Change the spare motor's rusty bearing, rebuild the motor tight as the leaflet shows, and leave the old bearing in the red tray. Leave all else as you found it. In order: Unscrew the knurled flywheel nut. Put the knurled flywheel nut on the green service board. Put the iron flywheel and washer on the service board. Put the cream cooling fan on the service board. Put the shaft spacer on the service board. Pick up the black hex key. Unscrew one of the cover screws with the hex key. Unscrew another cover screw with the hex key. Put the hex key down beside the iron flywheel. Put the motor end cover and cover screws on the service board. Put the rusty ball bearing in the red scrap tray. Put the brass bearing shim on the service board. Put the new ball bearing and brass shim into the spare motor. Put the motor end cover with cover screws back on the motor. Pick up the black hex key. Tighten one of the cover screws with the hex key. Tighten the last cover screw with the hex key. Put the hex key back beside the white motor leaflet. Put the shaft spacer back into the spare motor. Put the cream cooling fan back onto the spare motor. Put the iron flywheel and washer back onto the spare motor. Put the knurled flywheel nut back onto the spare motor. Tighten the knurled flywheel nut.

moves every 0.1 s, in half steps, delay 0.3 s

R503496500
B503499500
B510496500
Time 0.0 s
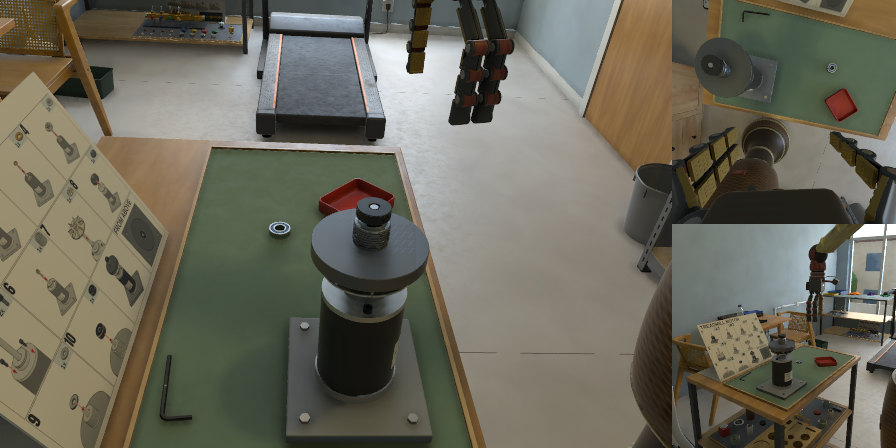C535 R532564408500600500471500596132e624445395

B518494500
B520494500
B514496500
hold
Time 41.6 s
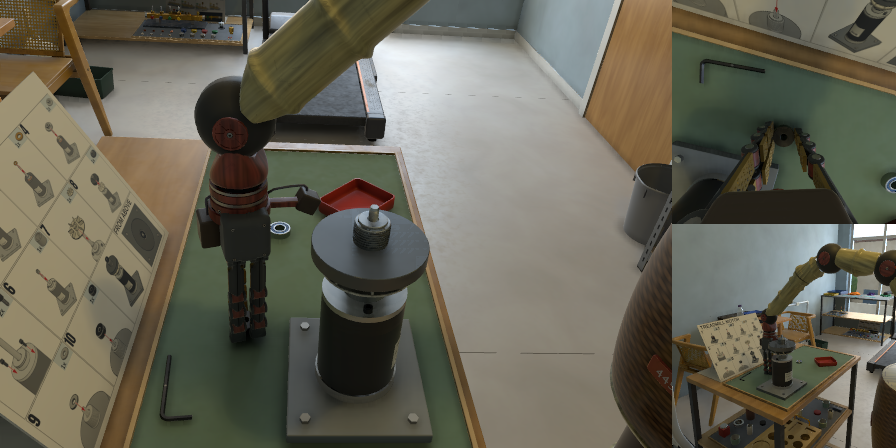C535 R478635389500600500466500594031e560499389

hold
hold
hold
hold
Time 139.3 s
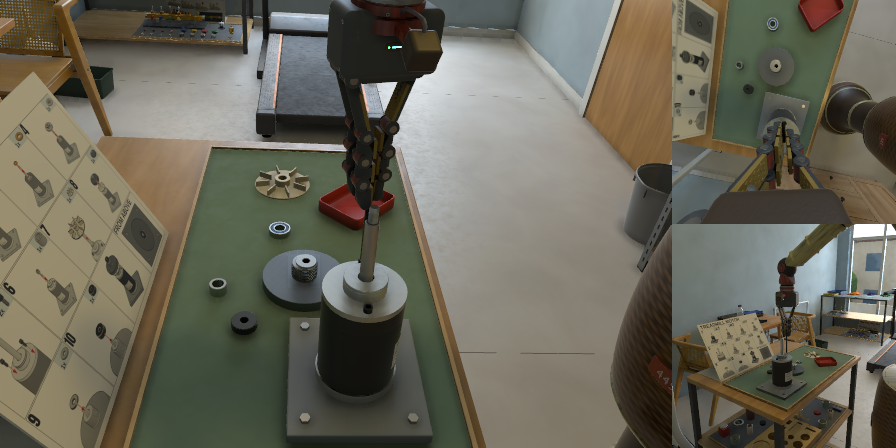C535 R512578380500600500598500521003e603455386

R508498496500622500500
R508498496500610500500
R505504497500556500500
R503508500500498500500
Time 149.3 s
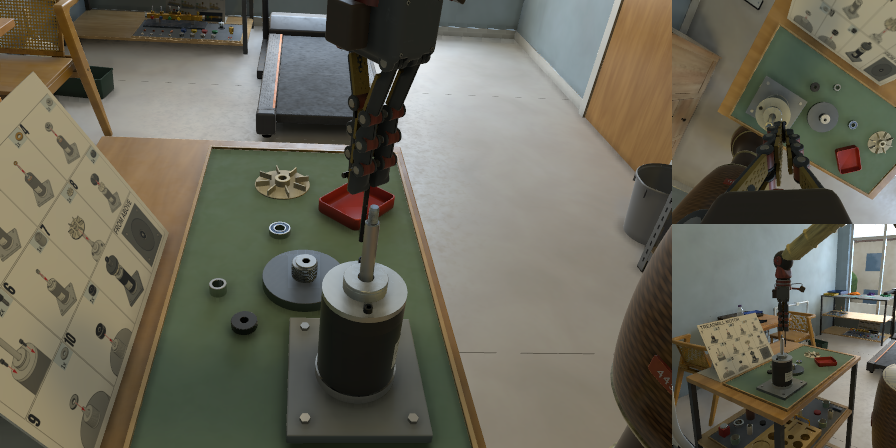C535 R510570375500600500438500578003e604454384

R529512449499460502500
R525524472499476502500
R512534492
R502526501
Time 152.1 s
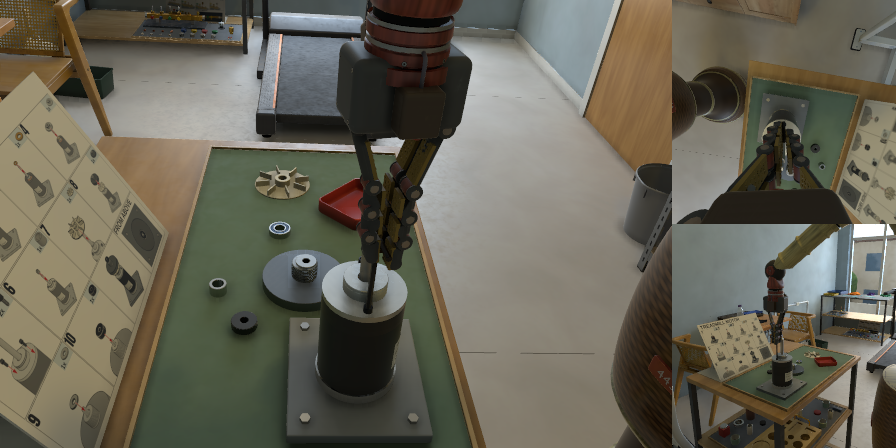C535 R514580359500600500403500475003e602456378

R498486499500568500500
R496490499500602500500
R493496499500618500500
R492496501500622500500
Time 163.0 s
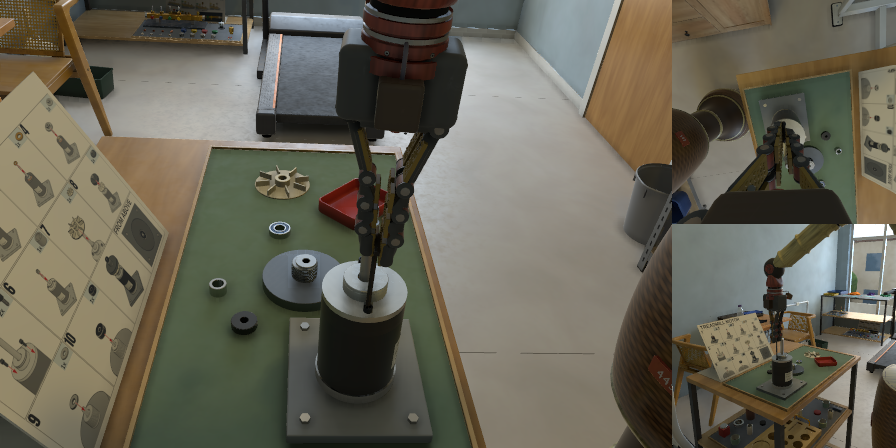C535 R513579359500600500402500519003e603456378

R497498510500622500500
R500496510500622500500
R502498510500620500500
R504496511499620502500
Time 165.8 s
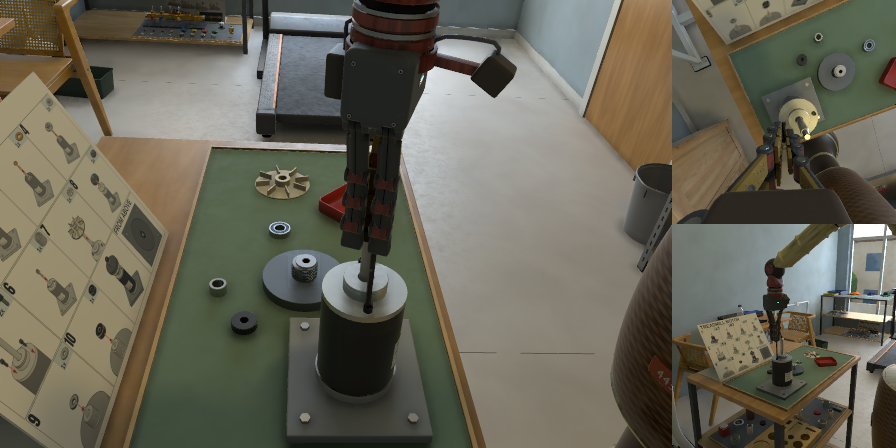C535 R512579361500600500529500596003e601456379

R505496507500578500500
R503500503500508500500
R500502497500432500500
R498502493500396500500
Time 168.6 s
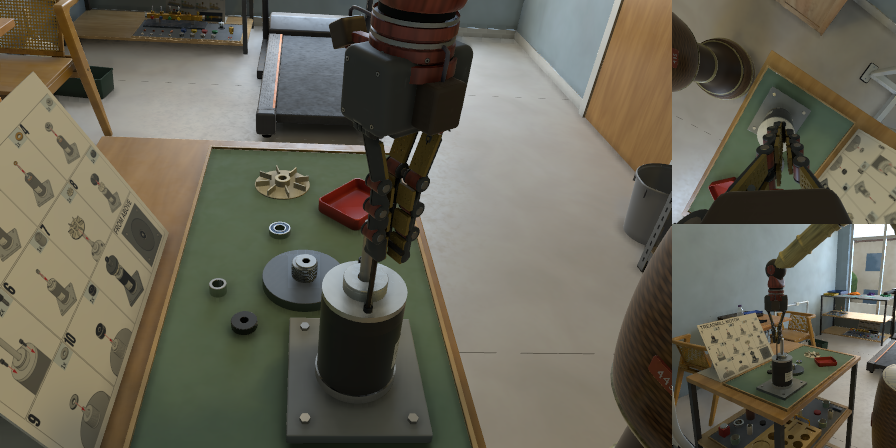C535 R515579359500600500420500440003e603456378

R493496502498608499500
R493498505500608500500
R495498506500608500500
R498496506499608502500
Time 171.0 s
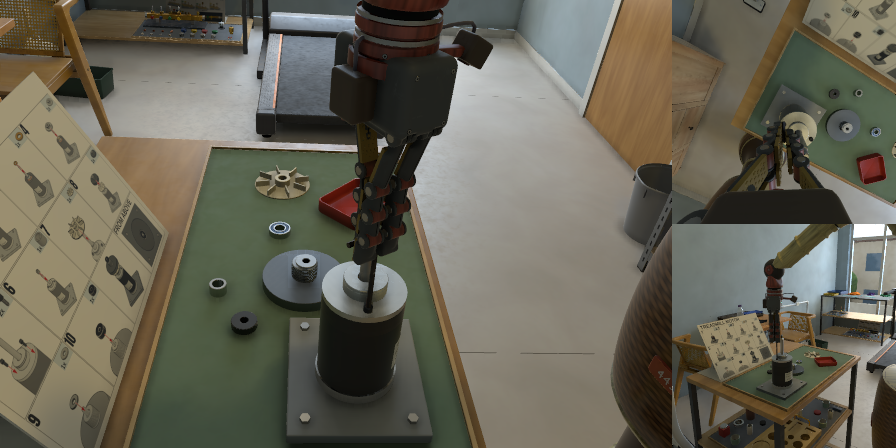C535 R512579359500600500435500576003e601457378

R509500502500390500500
R510500503500390500500
R509498505500388500500
R509498505500396500500
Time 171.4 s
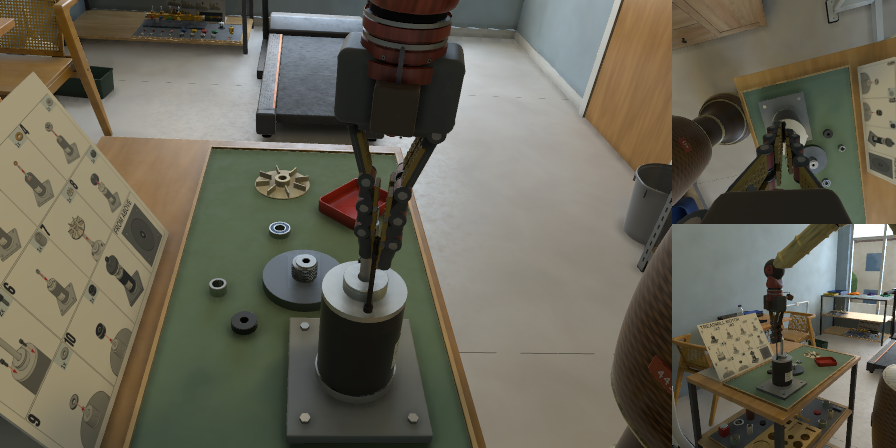C535 R514580359500600500400500504003e602456378

R505500504500446500500
R503502503500496500500
R502502501500512500500
R502502501
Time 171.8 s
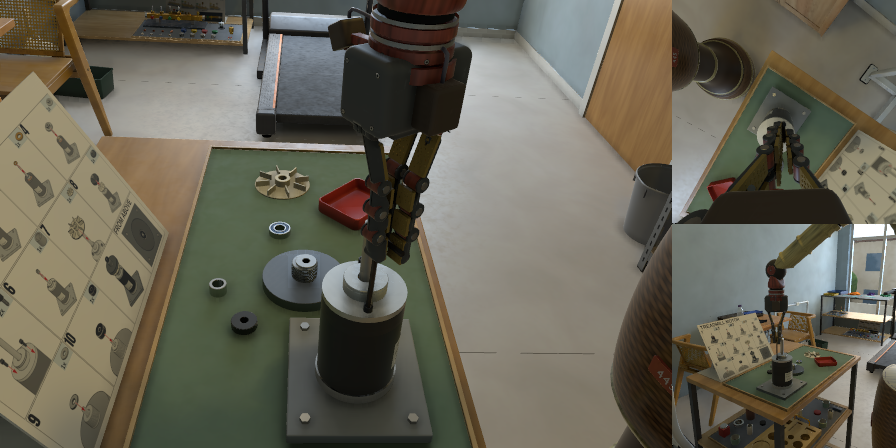C535 R515580359500600500424500435004e603456378

hold
hold
R503500503500490500500
R503498503500482500500
R502492501500502500500
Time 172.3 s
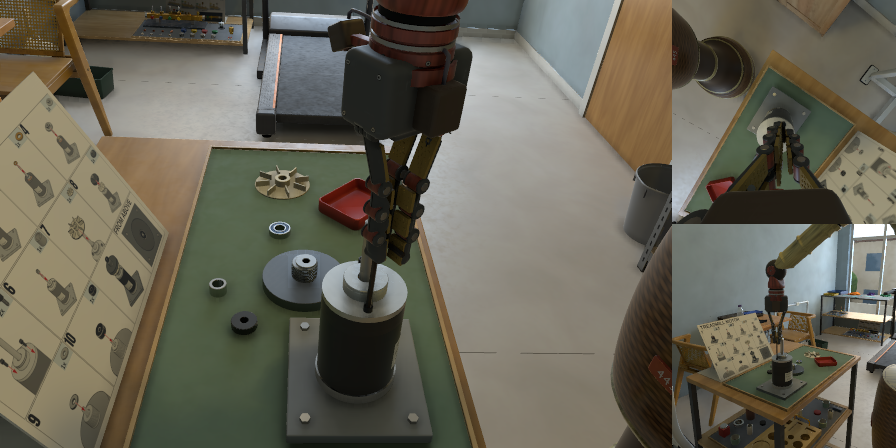C535 R515580359500600500421500438003e603456378

R500486500500534500500
R498486499500574500500
R496492499499604502500
R493496499499618502500
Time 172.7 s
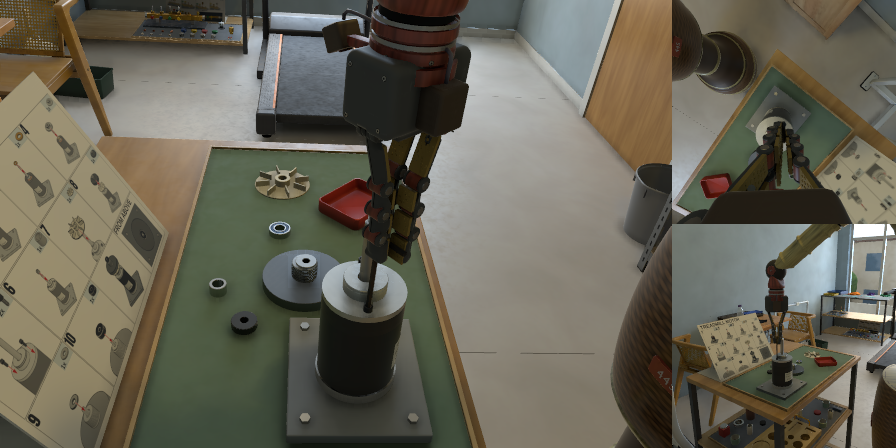C535 R515580359500600500426500433003e603456378

R492496501498620499500
R492498504498622499500
R495498506500622500500
R497498507500622500500
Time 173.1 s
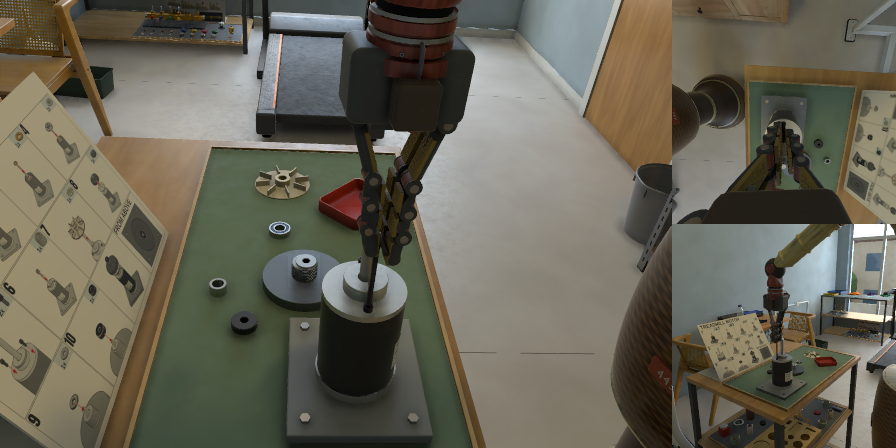C535 R514578359499600500400499497003e603455378

R498496509499620502500
R498496512499620502500
R501496511500622500500
R502498510498622499500
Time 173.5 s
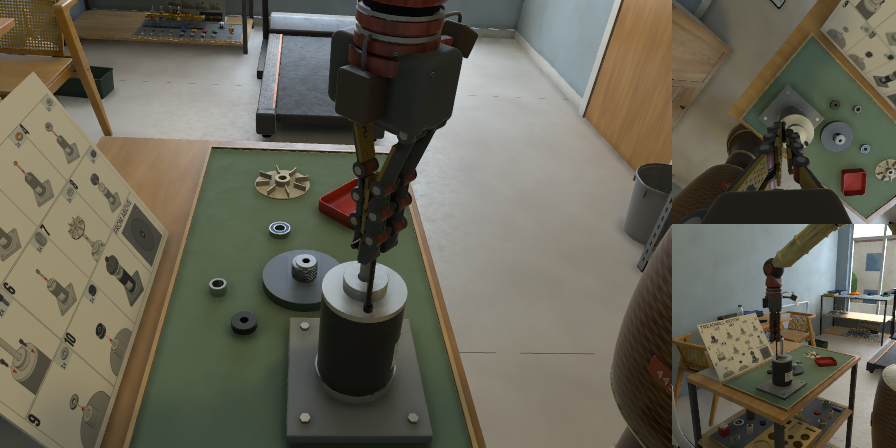C535 R512578359500600500435500576003e602456378

R502498510498622499500
R505498509500622500500
R507498508500610500500
R506504505499556502500
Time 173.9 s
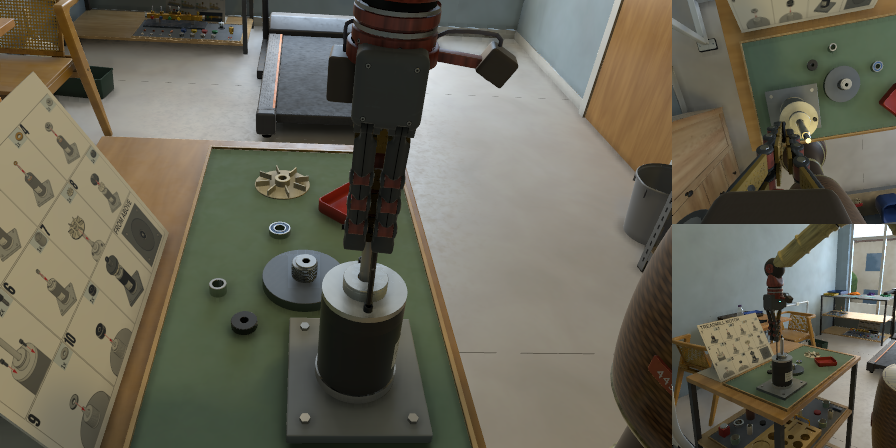C535 R512578361500600500519500598003e602456379

R503508503499498502500
R502506501500482500500
hold
hold
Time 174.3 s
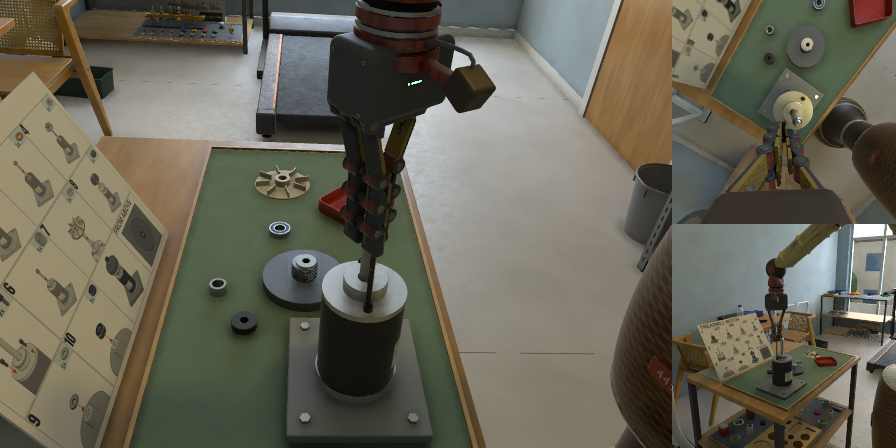C535 R512579362500600500578500563003e602456379

hold
R500500497502450501500
R498500496502400501500
R498500493502378501500
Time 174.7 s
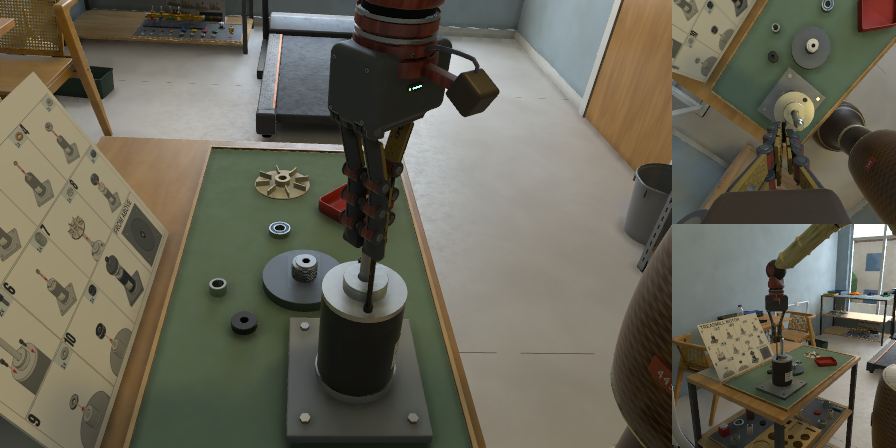C535 R512580362500600499573500568003e601456379

R501500493500376500500
R501500493500376500500
R503500493500376500500
R506500492502376501500
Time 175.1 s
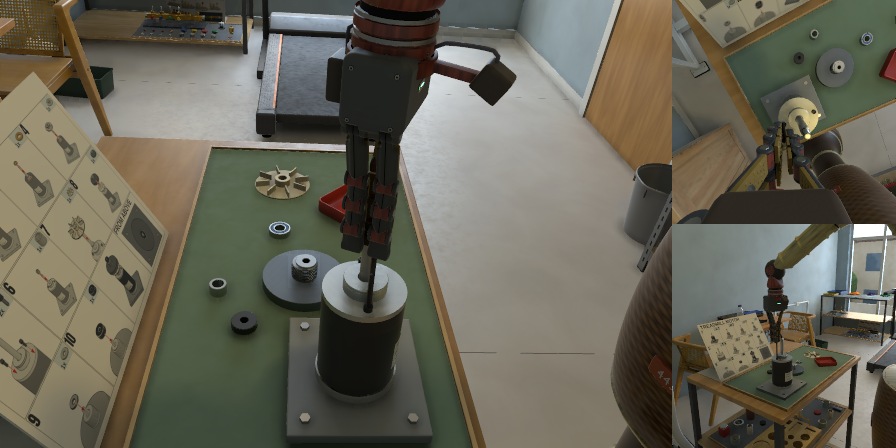C535 R512580361500600500524500597003e601457379

R508500493502376501500
R508500496500376500500
R510500498500376500500
R510500500500376500500
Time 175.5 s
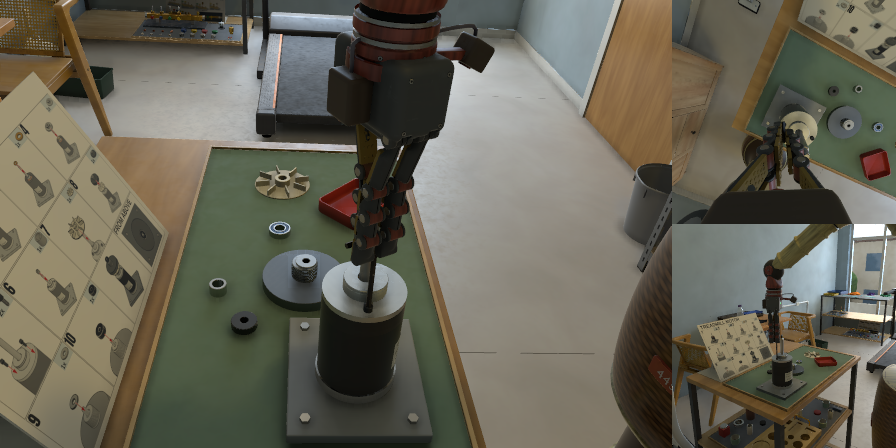C535 R512580359500600500439500579003e601457378

R512500502500376500500
R510500503500378500500
R509498505500388500500
R506492502500444500500
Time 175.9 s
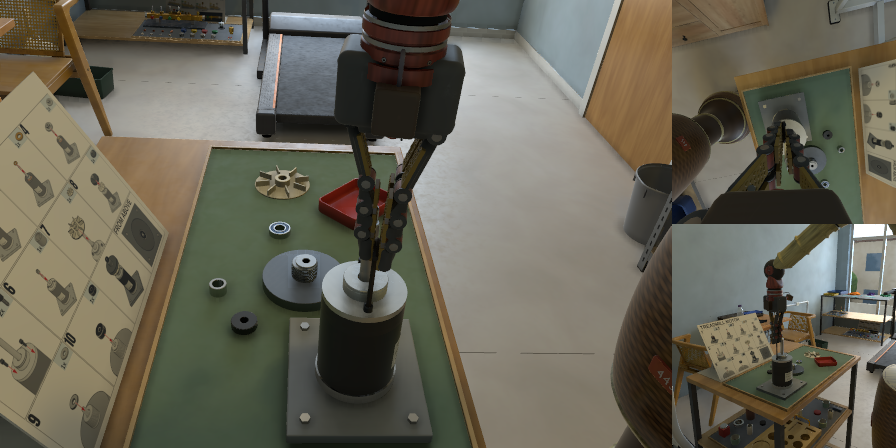C535 R514580359500600500400500501003e602456378

R502486501500510500500
R498486499500568500500
R496492499499602502500
R493496499499618502500
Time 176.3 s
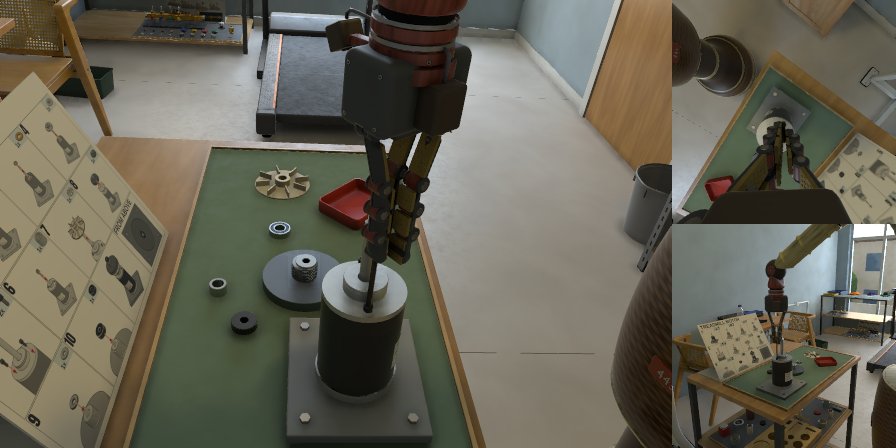C535 R515580359500600500423500437004e603456378

R492496501498622499500
R493496505498622499500
R495498506500620500500
R497498507500620500500
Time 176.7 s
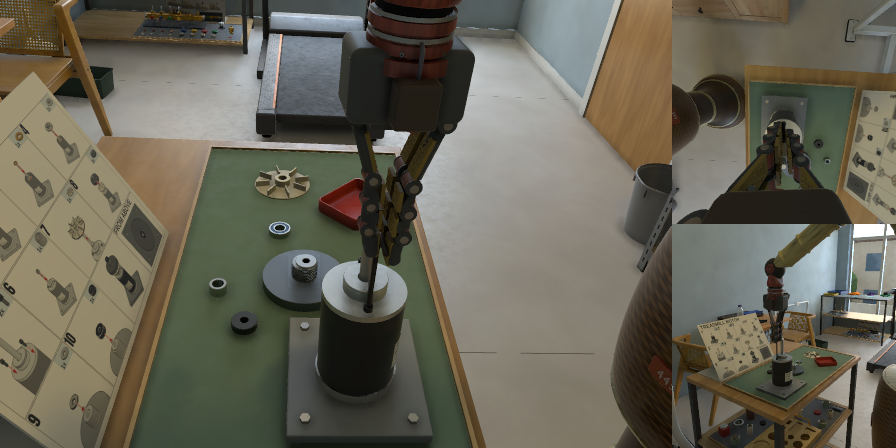C535 R514578358499600500400499497003e603455378

R497496507499622502500
R498496509499622502500
R501498511500622500500
R504498511498622499500
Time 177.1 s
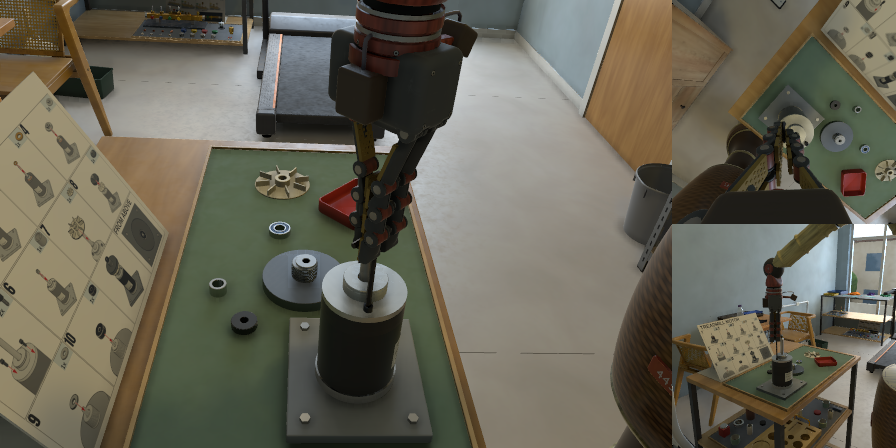C535 R512578359500600500427500568003e602456378

R504498511498622499500
R505496509500622500500
R507498508500610500500
R505504504499554502500
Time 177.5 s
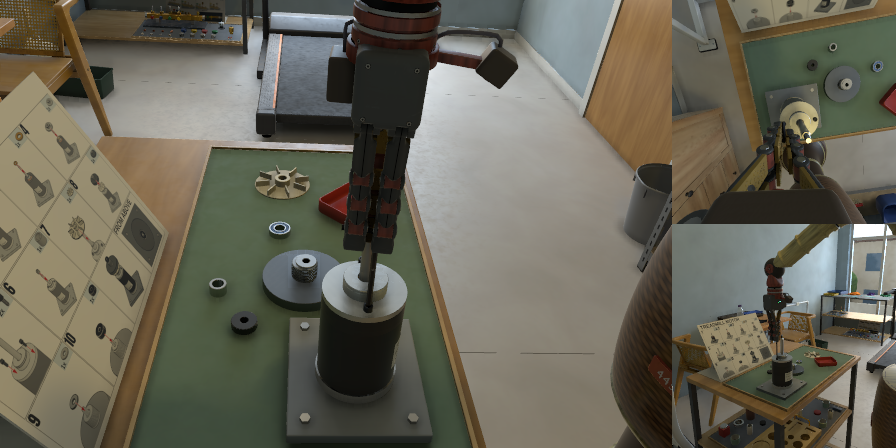C535 R512578361500600500519500598003e602456379

R502510501500490500500
R498506499500432500500
R497502495500396500500
R498500493502382501500
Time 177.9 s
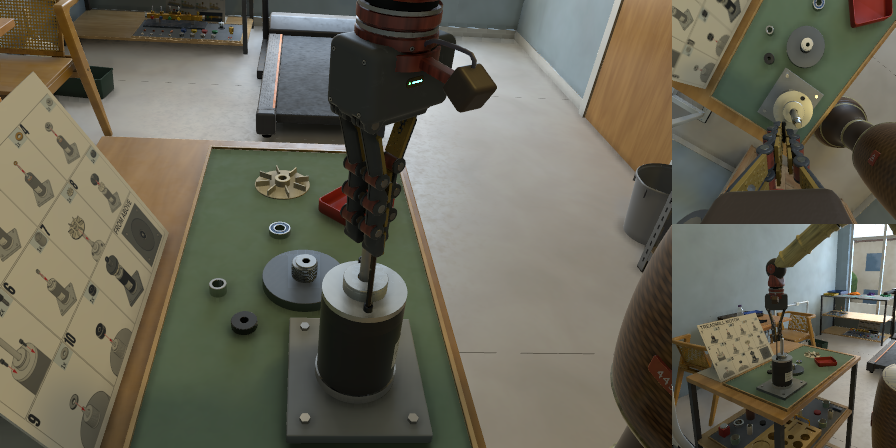C535 R512579362500600500578500563003e602456379

R501500493502378501500
R503500493500376500500
R503500493500376500500
R505500494500376500500
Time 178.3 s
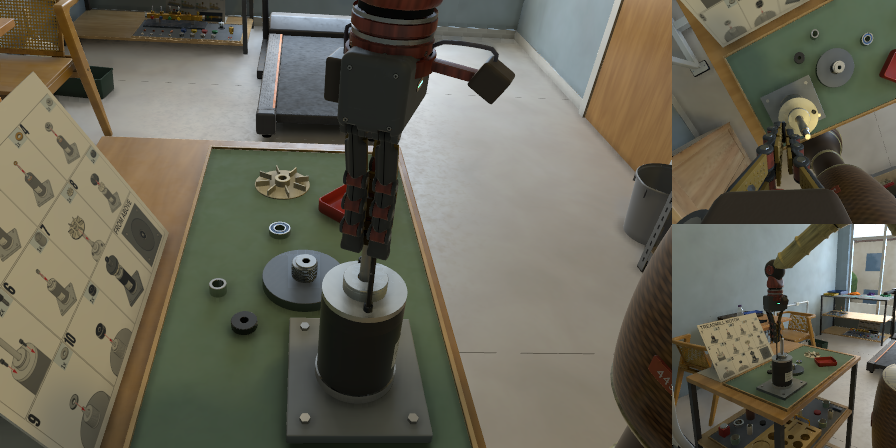C535 R512580361500600500524500597003e601457379

R508500493500376500500
R509500495499376502500
R510500498499376502500
R510500500500378500500
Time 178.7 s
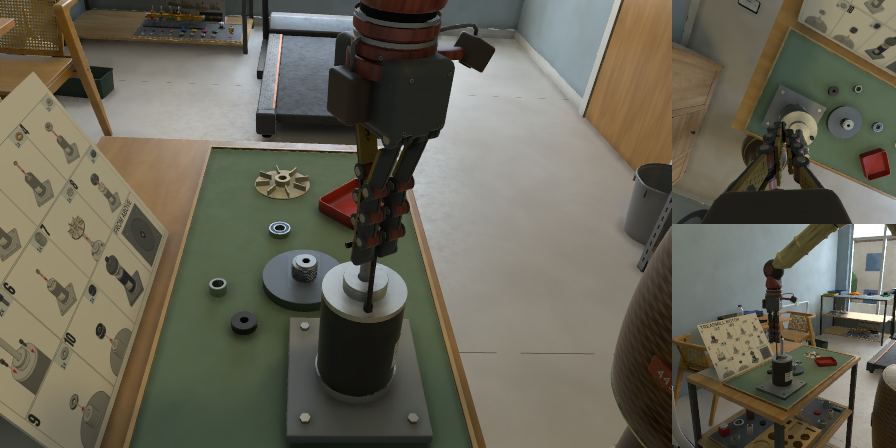C535 R512580360500600500448500585003e601457378

R512500502502378501500
R510500503502376501500
R509498505500386500500
R505492504500444500500
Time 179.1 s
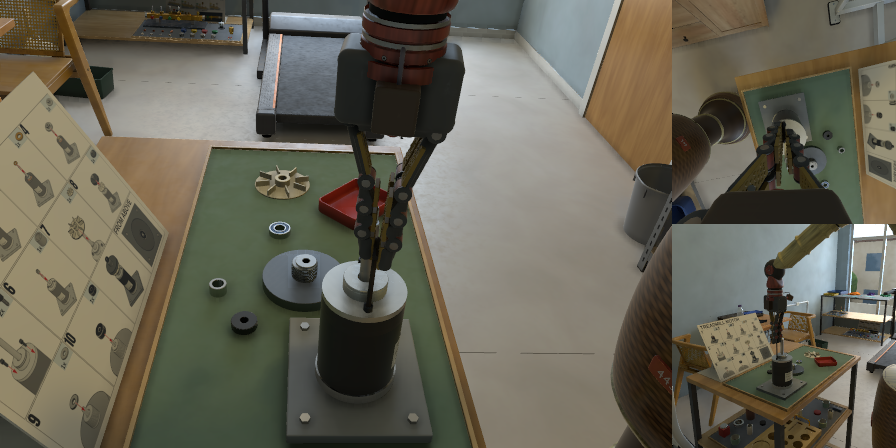C535 R514580359500600500400500501003e602456378

R502486501500510500500
R498486499500568500500
R496490499499604502500
R493496499499618502500
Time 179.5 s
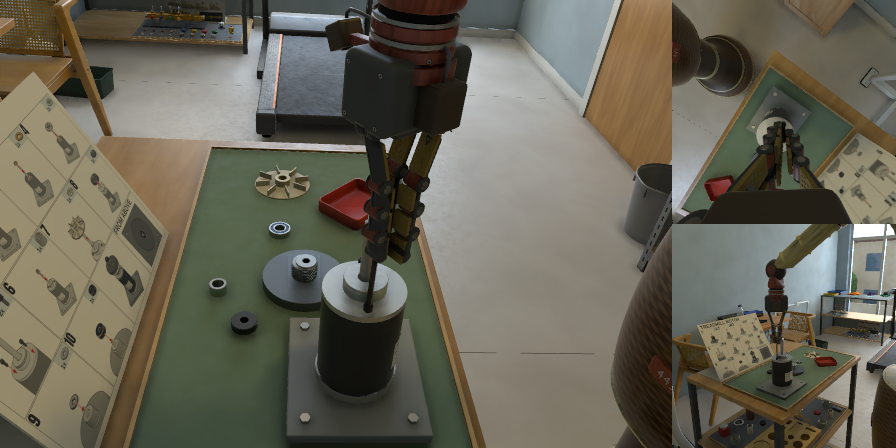C535 R515580359500600500423500436004e603456378

R492496501500620500500
R493498502498622499500
R495498506498622499500
R497498507500622500500
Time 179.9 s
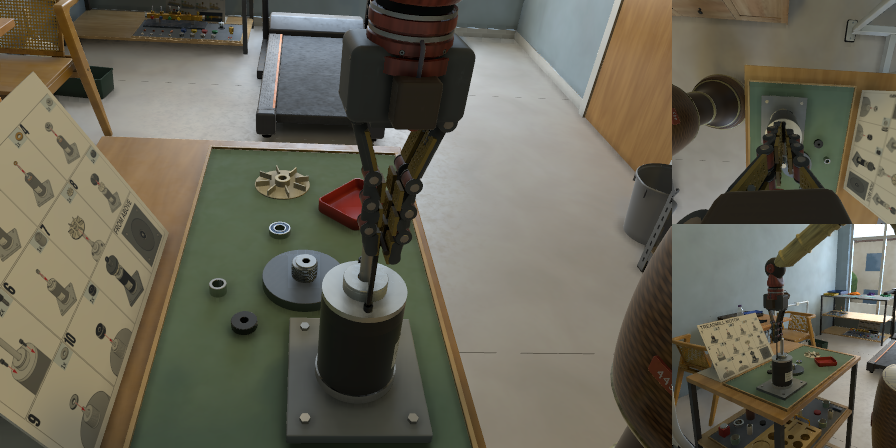C535 R514578359499600500400499497003e603455378

R498496509500622500500
R498496509499622502500
R500496510499622502500
R501498511500620500500
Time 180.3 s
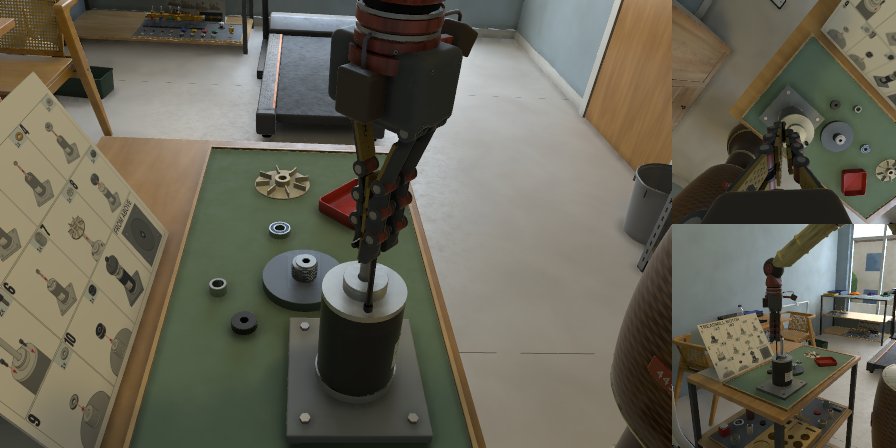C535 R512578359500600500435500576003e602456378

R504498511498620499500
R505498509497622500500
R508498509500612500500
R506502505500556500500
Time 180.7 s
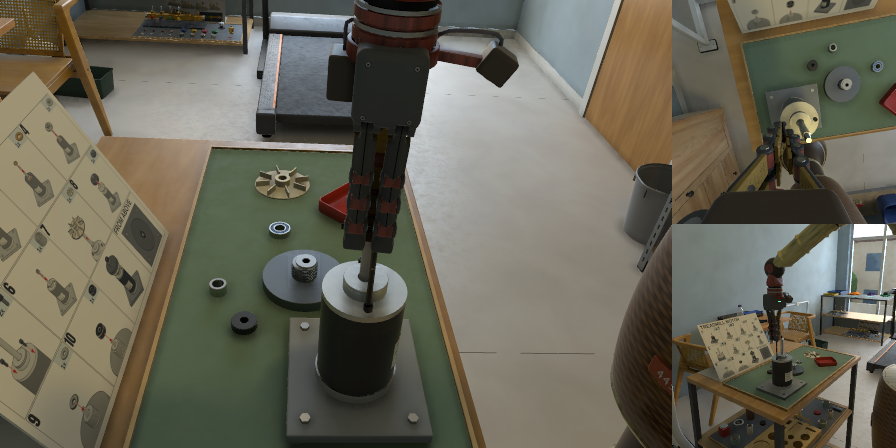C535 R512578361500600500519500598003e602456379

R502508501500498500500
R500508500500482500500
hold
hold
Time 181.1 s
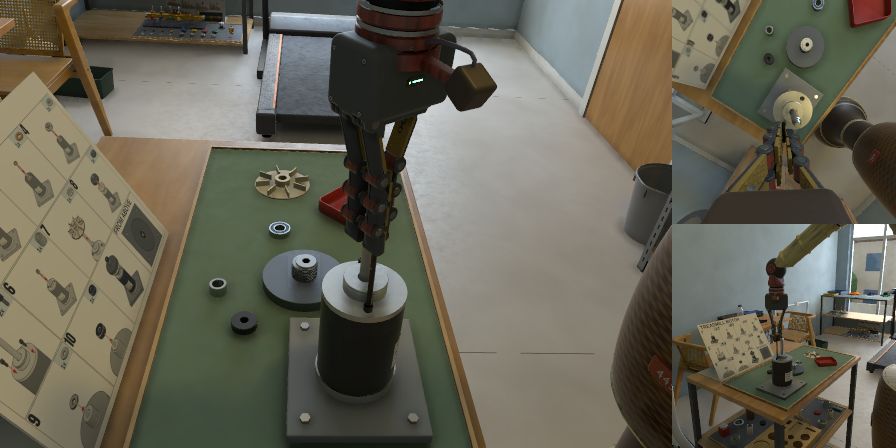C535 R512578362500600500578500563003e602456379

R501500498500448500500
R498500496502398501500
R498500493502378501500
R501500493500378500500
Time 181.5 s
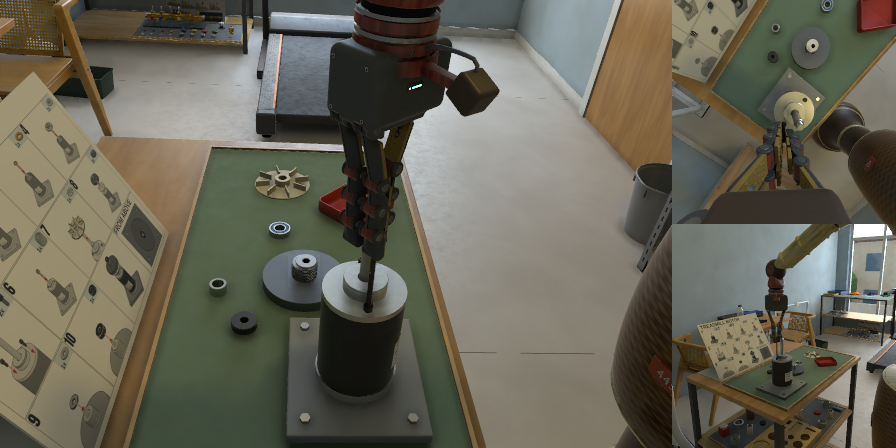C535 R512580362500600500573500568003e601456379

R503500493500378500500
R503500493500376500500
R506500492500376500500
R508500493500376500500
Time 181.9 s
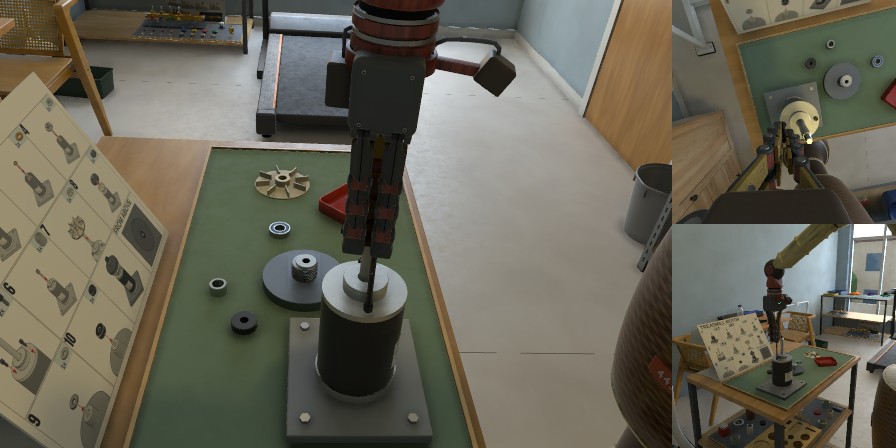C535 R512580361500600500513500599003e601457378

R511500496499376502500
R510500498499376502500
R511500499500376500500
R510500500502376501500
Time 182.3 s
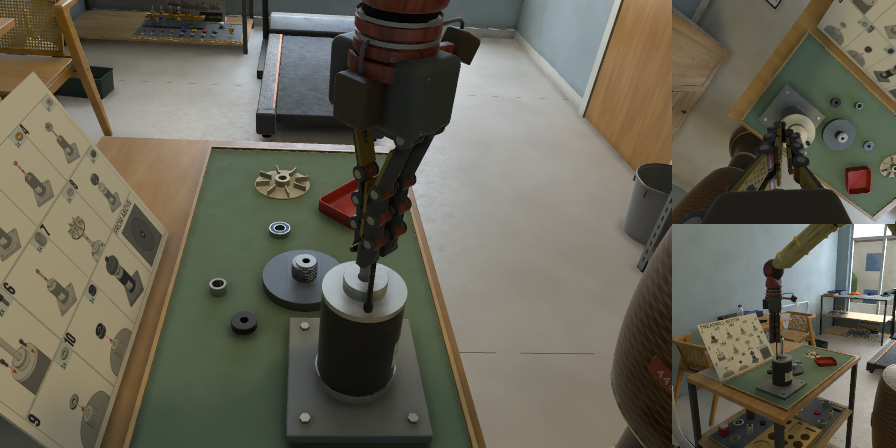C535 R512580359500600500423500563003e601457378

R510500503500376500500
R509498505500388500500
R506492502500444500500
R503486500500510500500
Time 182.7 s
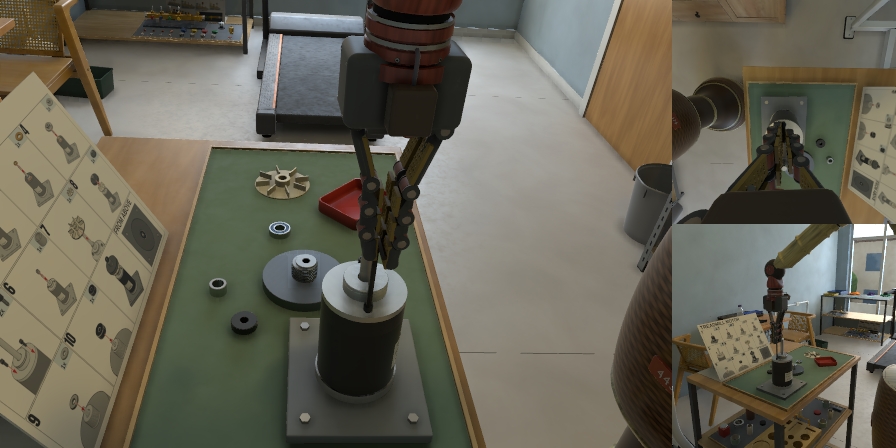C535 R514580359500600500402500479003e603456378

R498486499500568500500
R496490499499604502500
R493496499497618500500
R492496501498620499500
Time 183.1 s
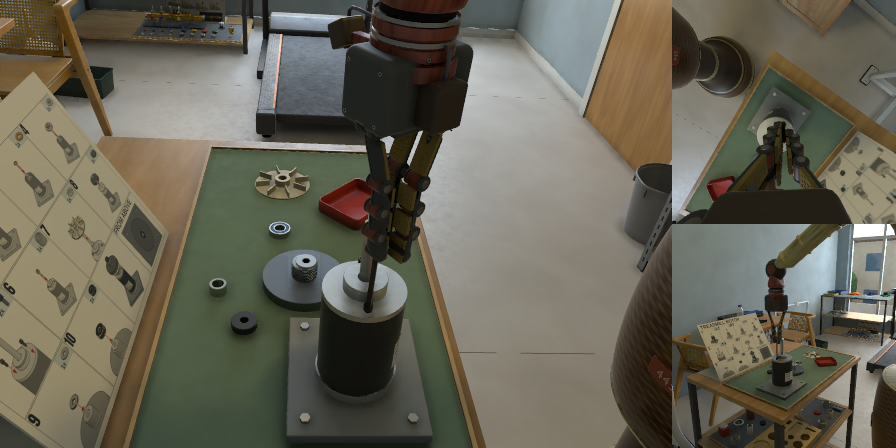C535 R515579359500600500422500438004e604455378

R492498504498622499500
R495498506500622500500
R497498507500622500500
R498496509500622500500
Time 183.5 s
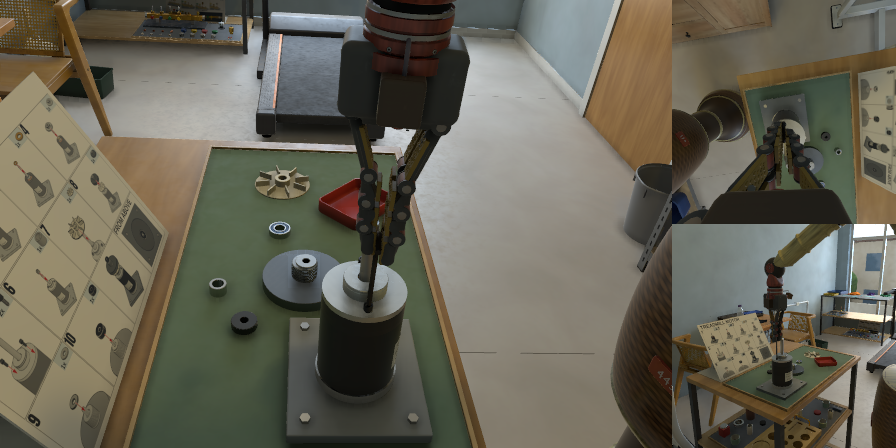C535 R514578358500600500400500508003e603456378

R498496509500622500500
R500498510500620500500
R501498511499620502500
R504496511499622502500
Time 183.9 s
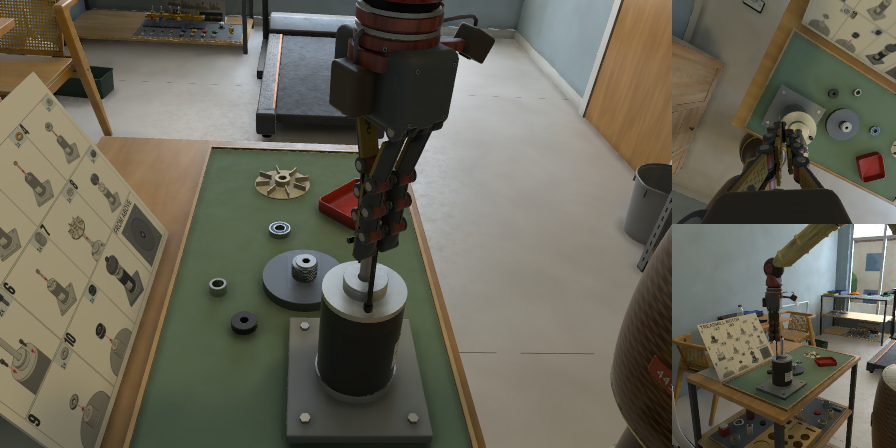C535 R512578359500600500444500583003e602456378

R507496511497622500500
R508498509498612499500
R505504504500556500500
R500508500500490500500
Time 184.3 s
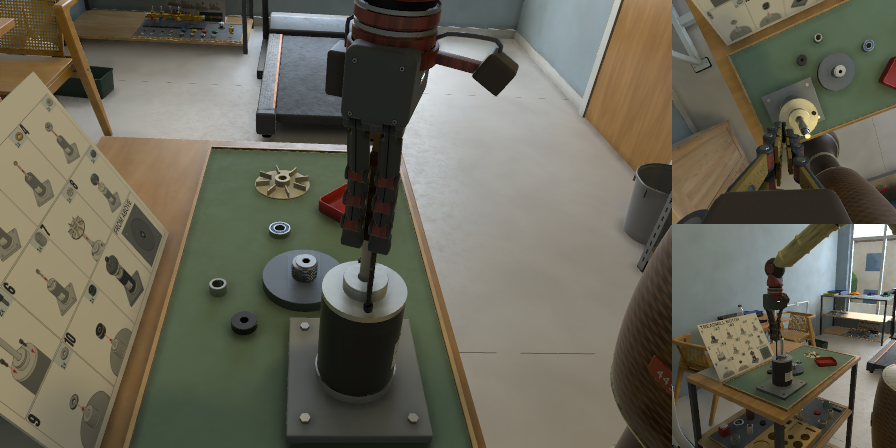C535 R512578361499600500540500592003e602456379

R498508496500432500500
R497502495500396500500
R499500494502380501500
R501500493502378501500
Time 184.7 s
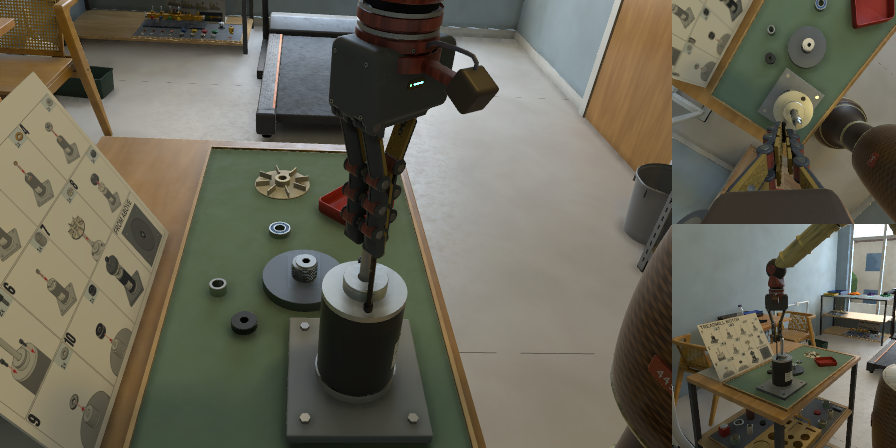C535 R512579362500600500577500564003e602456379

R503500493500378500500
R503500493500376500500
R505500494500376500500
R508500493500378500500
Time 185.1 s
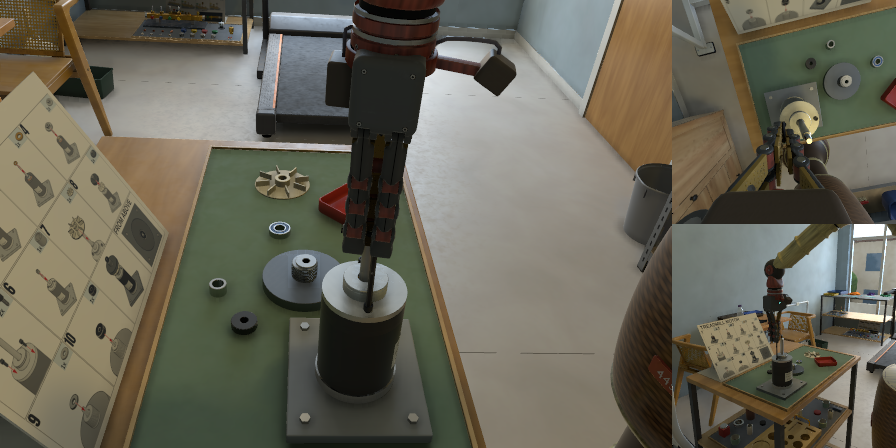C535 R512580361500600500502500600003e601457378

R509500495500378500500
R510500498499376502500
R510500500499376502500
R512500502500378500500
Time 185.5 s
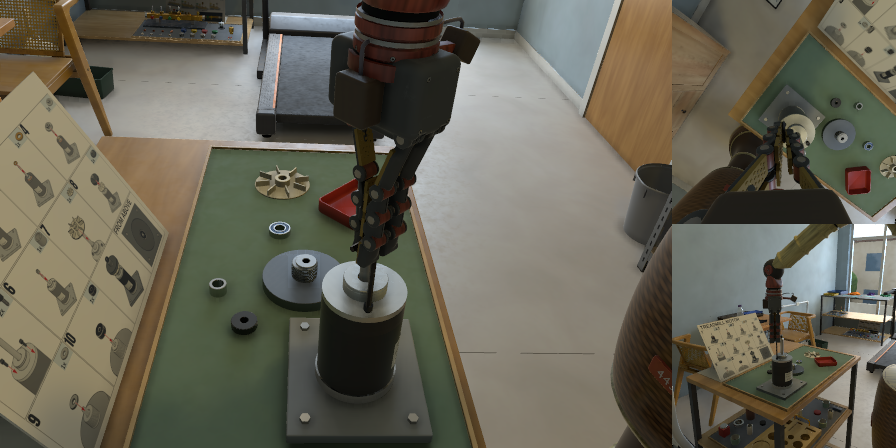C535 R512579359500600500423500563003e601457378

R510500503500378500500
R509498505500388500500
R506492502500444500500
R503486500500510500500
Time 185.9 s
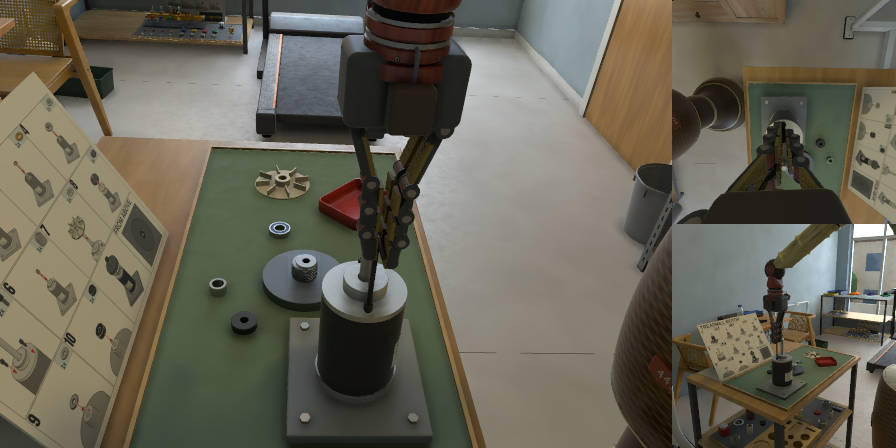C535 R514579359500600500402500479003e603456378

R498486499499568502500
R496490499499604502500
R494496501498618499500
R492498501498620499500
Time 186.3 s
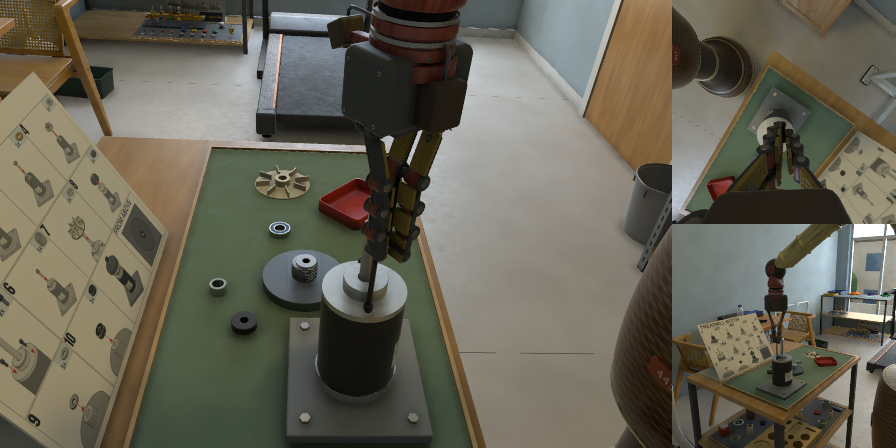C535 R515579359500600500419500441004e604455378

R492498504500622500500
R495496506500622500500
R497496507500622500500
R498498509499622502500
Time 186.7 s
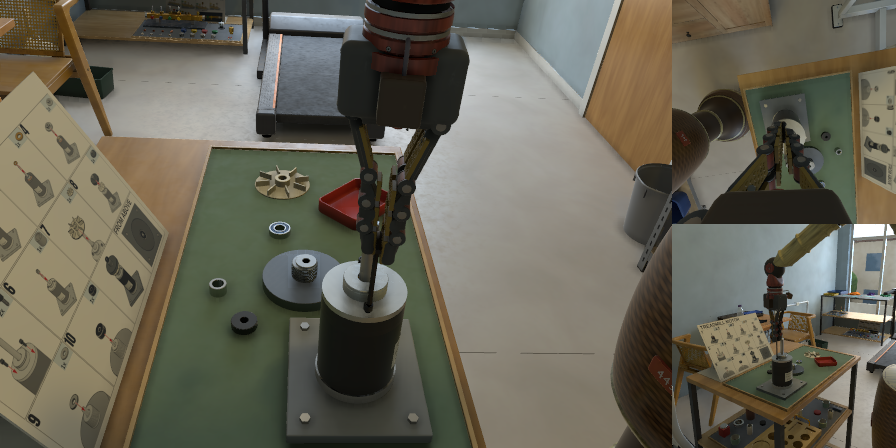C535 R513578358500600500402500519003e603456378

R498498509499622502500
R500496510498622499500
R501496511498622499500
R504498511500622500500
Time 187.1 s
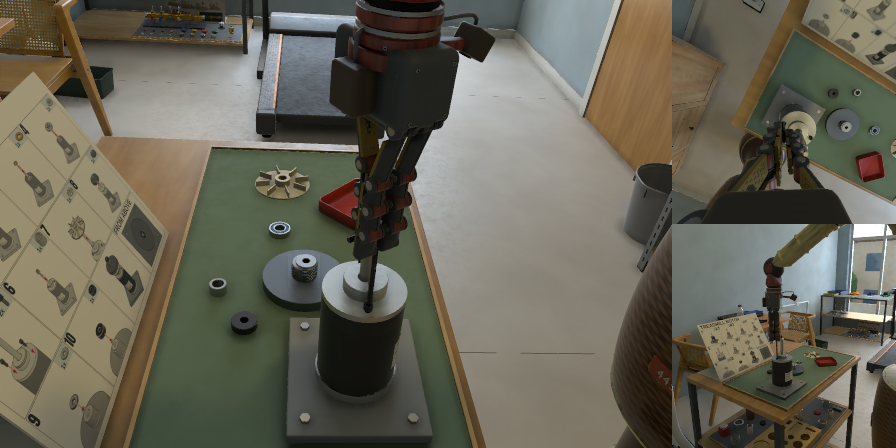C535 R512578360500600500454500589003e602456378

R505498509500620500500
R507498508500610500500
R506504505500556500500
R502508501500498500500
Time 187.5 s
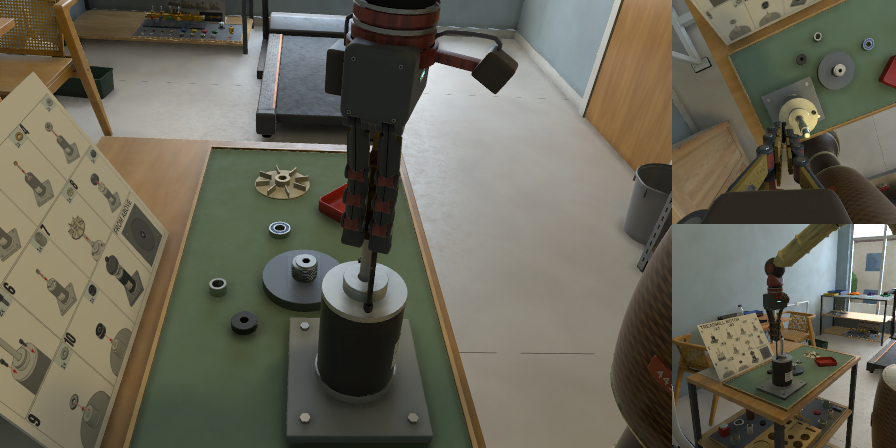C535 R512578361500600500530500595003e602456379

R500506500500482500500
hold
hold
R501500498499450502500
